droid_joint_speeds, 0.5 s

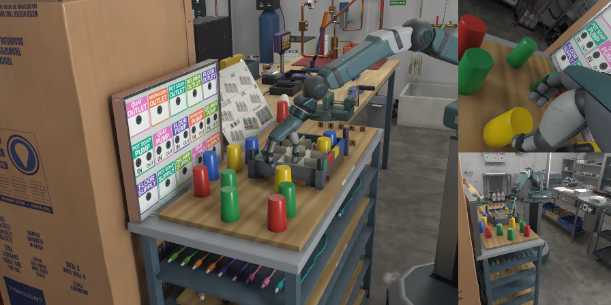R joints 27 56 60 27 0, 737 -324 132, 0 0 -100, 89 -45 0, 56, tips 15 11 124, 24 83 125, 6 83 125. Torso joints 704. Base. Camera 1746 520 689, -63 -68 -37, -72 70 -5

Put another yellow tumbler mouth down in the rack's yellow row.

[0.00, 0.02, 0.00, -0.02, 0.00, 0.41, 0.000, 0.000, 0.000, 0.000, 0.000, 0.000, 0.000, 0.000, 0.000, 0.000, 0.000, 0.000, 0.000]
